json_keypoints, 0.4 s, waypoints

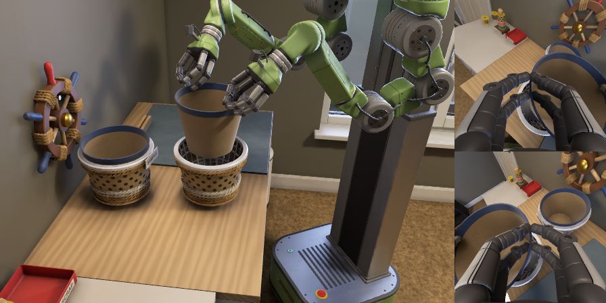R 609 -55 1141, 61 48 -63, 46 -86 -20, 0, tips 19 -5 146, 18 8 146, -18 8 146, -18 -7 147. L 549 129 1141, 77 -2 -63, 13 -97 20, 0, tips 19 5 146, 18 -8 146, -18 -7 146, -18 9 147. Base. Camera 933 1034 1613, -32 -79 -53, -93 37 2
{"right": {"points": [536.1, -112.3, 1217.6, 604.6, -46.7, 1143.5, 613.9, -63.9, 1139.4], "thumb": [18.6, -5.3, 146.4], "index": [18.4, 7.8, 145.8], "middle": [-18.4, 8.4, 146.3], "ring": [-18.4, -7.3, 147.4]}, "left": {"points": [456.3, 132.1, 1217.4, 550.5, 119.6, 1143.4, 547.8, 139.0, 1139.4], "thumb": [18.8, 5.5, 145.6], "index": [18.4, -7.6, 145.8], "middle": [-18.4, -7.1, 146.1], "ring": [-18.4, 8.6, 146.9]}, "base": [0.0, 0.0, 0.000]}

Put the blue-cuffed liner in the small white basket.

{"right": {"points": [535.7, -112.5, 1127.1, 604.6, -46.7, 1053.4, 613.9, -63.9, 1049.5], "thumb": [18.6, -2.5, 145.3], "index": [18.4, 3.5, 145.1], "middle": [-18.4, 4.0, 144.7], "ring": [-18.4, 0.2, 144.5]}, "left": {"points": [456.4, 131.5, 1127.5, 550.5, 119.6, 1053.4, 547.8, 139.0, 1049.4], "thumb": [18.9, 2.4, 144.8], "index": [18.4, -3.2, 144.8], "middle": [-18.4, -2.7, 144.6], "ring": [-18.4, 2.0, 144.1]}, "base": [-0.1, -0.1, 0.000]}
